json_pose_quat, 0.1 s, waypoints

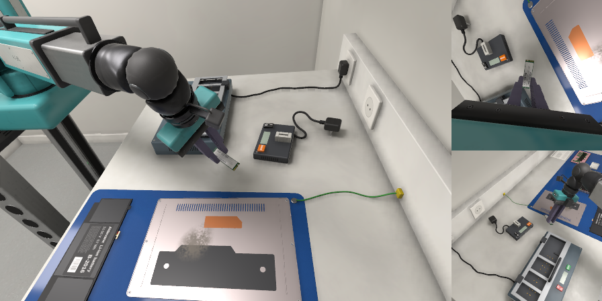R 676 -236 66, 18 34 -92, -60 -70 -38, 20. Camera 793 -651 460, -17 72 -67, 99 12 -12
{"arm": {"position": [0.676, -0.236, 0.066], "rotation": [0.196, -0.923, 0.331, -0.027], "gripper": 0.020}}

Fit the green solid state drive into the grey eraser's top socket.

{"arm": {"position": [0.700, -0.228, 0.072], "rotation": [0.238, -0.890, 0.388, -0.021], "gripper": 0.018}}
